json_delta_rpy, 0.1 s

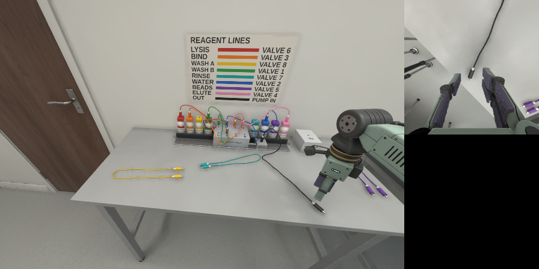R 573 -348 935, -4 -4 -100, 78 -62 -1, 45. Base. Head 6 36. Camera 243 8 1365, 81 8 -58, 10 -100 0

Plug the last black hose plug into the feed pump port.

{"arm": {"position": {"x": -0.5, "y": -1.8, "z": -5.3}, "rotation": {"roll": 0.0, "pitch": -0.3, "yaw": -4.2}}}
